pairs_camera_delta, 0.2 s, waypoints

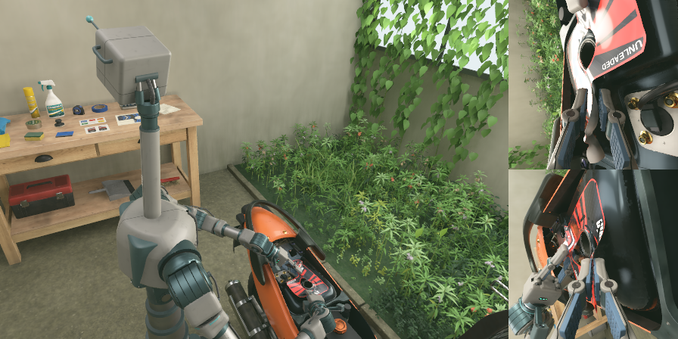R 224 509 1422, -8 -7 99, -1 100 7, 1. L 187 447 1520, 76 63 18, -64 67 37, 14. Base. Camera 1332, 4 -86 -51

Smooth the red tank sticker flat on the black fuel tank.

R: position x=+1 y=+0 z=-1 rotation rx=-0.1 ry=+0.5 rz=-0.2 grip=-1 | L: position x=+0 y=+1 z=+0 rotation rx=+0.4 ry=+0.0 rz=+0.0 grip=-14 | base forward=+0 left=-1 turn_left=+0.0
